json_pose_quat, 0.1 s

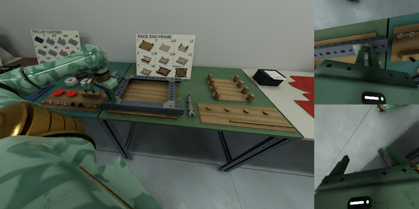R 341 -457 208, 0 -1 -100, 0 100 -1, 110. L 318 493 79, 0 0 -100, -24 97 0, 12. Base. Head 42 46. Camera 181 54 445, 51 47 -72, 67 -74 0
{"right": {"position": [0.341, -0.457, 0.208], "rotation": [0.001, -0.001, 1.000, -0.004], "gripper": 0.110}, "left": {"position": [0.318, 0.493, 0.079], "rotation": [0.002, -0.122, 0.993, 0.001], "gripper": 0.012}, "base": [0.000, 0.000, 0.000], "head": [0.739, 0.800]}

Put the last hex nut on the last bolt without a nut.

{"left": {"position": [0.319, 0.493, 0.078], "rotation": [0.002, 0.113, 0.994, 0.000], "gripper": 0.009}, "head": [0.737, 0.799]}
